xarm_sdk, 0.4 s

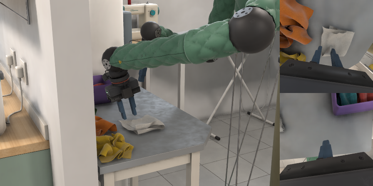R 563 -183 102, 23 6 -97, 26 -97 0, 0. L 698 128 65, -22 -4 -97, -96 -17 23, 30. Base. Camera 1019 1442 560, -25 -92 -30, -96 27 -2
right.set_servo_cartesian([562.6, -182.9, 101.7, -179.9, -14.0, 14.9])
right.set_gripper_position(0)
left.set_servo_cartesian([698.0, 128.2, 65.1, 167.0, 0.0, -80.1])
left.set_gripper_position(233)
base.move(0.0, 0.0, 0.0)

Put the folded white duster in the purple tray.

right.set_servo_cartesian([562.7, -182.7, 101.6, -179.9, -14.0, 14.9])
left.set_servo_cartesian([685.1, 124.6, 95.1, 172.3, 0.0, -80.0])
left.set_gripper_position(310)
